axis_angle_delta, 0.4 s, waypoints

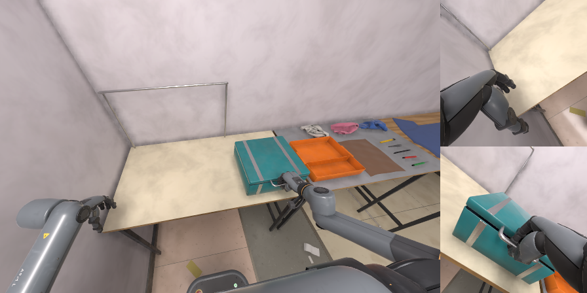R 443 -371 120, 27 0 -96, 96 1 27, 0, tips 16 43 122, 24 52 123, 6 49 124, -13 49 120. L 417 394 151, -20 0 -98, -98 -1 20, 80, tips 17 2 123, 28 -94 125, 6 -95 124, -17 -94 121. Base. Head -10 45. Camera 130 -14 755, 70 -12 -71, -17 -98 0

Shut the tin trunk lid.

right position: 0.0 0.0 -0.4; rotation: 0.18 0.98 0.00 0.5; thumb: 0.2 1.6 -0.7; index: -0.1 -0.7 -0.2; middle: 0.0 -0.3 -0.2; ring: 0.0 -0.1 0.0
left position: 0.0 0.0 0.0; rotation: -1.00 -0.09 0.02 0.1; gripper: 7.9; thumb: 0.0 0.0 0.0; index: 0.0 0.0 0.0; middle: 0.0 0.1 0.0; ring: 0.0 0.0 0.0
base: 0.0 0.0 0.0
